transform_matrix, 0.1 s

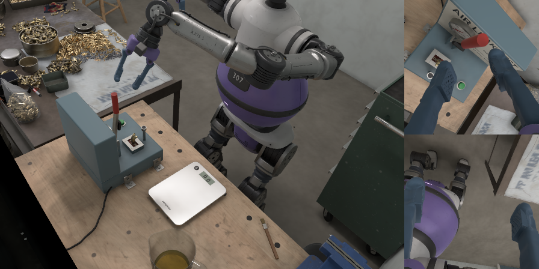R 358 -184 1236, 0 0 -100, 0 -100 0, 100. L 656 -16 1206, 56 0 -83, 70 -54 47, 40. Camera 1071 701 1851, -50 -48 -72, -75 66 9
right matrix: 1.000 -0.001 0.000 0.358 -0.001 -1.000 -0.001 -0.184 0.000 0.001 -1.000 1.236; gripper: 0.100
left matrix: 0.444 0.699 0.561 0.656 0.843 -0.537 0.002 -0.016 0.303 0.472 -0.828 1.206; gripper: 0.040

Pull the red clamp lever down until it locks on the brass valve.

right matrix: 1.000 -0.001 0.000 0.359 -0.001 -1.000 0.000 -0.184 0.000 0.000 -1.000 1.236
left matrix: 0.197 0.807 0.557 0.682 0.972 -0.237 -0.001 -0.016 0.131 0.542 -0.830 1.211
